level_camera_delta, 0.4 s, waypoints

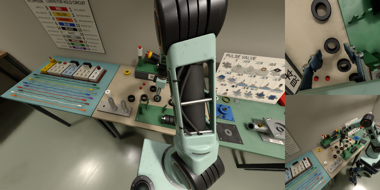R 121 586 440, -1 100 0, -31 -1 -95, 76. Base. Camera 657, 0 80 59, 100 0 0

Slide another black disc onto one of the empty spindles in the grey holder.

R501544501500501499500 B500500500
